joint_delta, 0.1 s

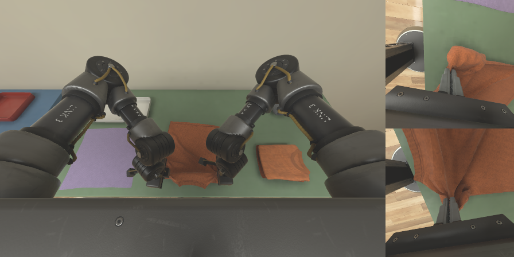R joints 84 1 -126 136 -72 -33 -46, 284 -118 74, 9 0 -100, 100 -1 9, 3. L joints 83 1 -128 138 -72 -37 129, 276 132 72, 9 -1 -100, 99 -11 9, 3. Torso joints 813. Base. Head 0 57. Camera 120 0 696, 54 0 -84, 0 -100 0

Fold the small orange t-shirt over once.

R482488486495493477517497 L482486483497491475521497 B500500500 E499500
